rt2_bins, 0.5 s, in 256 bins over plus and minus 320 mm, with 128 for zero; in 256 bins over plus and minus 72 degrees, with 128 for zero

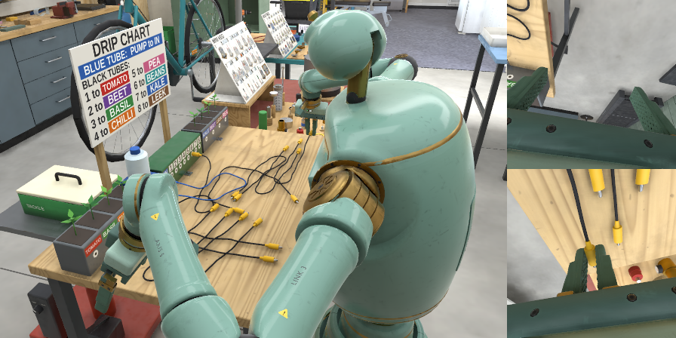R 301 -596 58, 0 -21 -98, 100 -5 1, 13. L 458 360 166, 43 -1 -90, 0 100 -1, 110. Base. Camera 63 799 692, 28 -83 -49, -95 -31 -2

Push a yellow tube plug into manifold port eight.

0 169 155 137 126 129 181 255 128 128 128 128 128 128 0 128 128 128
